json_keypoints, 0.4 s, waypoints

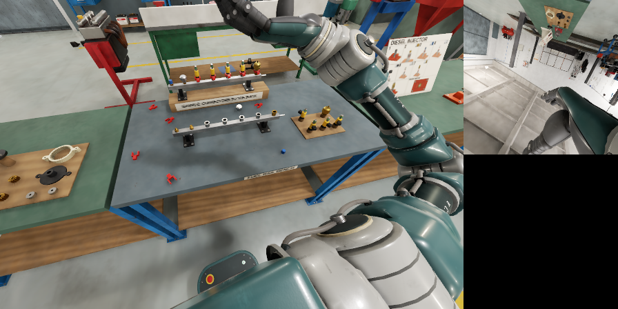R 452 -200 539, 44 32 84, 13 90 -41, 96, tips 15 -12 123, 21 106 124, 4 106 125, -13 107 122, -28 104 102. Base. Camera 120 -33 556, 55 -22 -80, -37 -93 0
{"arm": {"points": [399.4, -238.0, 438.5, 445.0, -252.3, 562.9, 459.9, -147.6, 515.5], "thumb": [15.0, -12.1, 123.1], "index": [21.1, 105.7, 124.2], "middle": [3.9, 106.4, 125.3], "ring": [-12.6, 106.8, 121.6], "little": [-28.2, 104.4, 102.2]}, "base": [0.0, 0.0, 0.000]}

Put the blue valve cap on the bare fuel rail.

{"arm": {"points": [408.0, -227.2, 452.0, 502.6, -295.5, 516.3, 514.2, -180.0, 517.3], "thumb": [14.9, -12.0, 123.1], "index": [21.1, 105.6, 124.2], "middle": [3.9, 106.3, 125.3], "ring": [-12.6, 106.7, 121.6], "little": [-28.2, 104.3, 102.2]}}
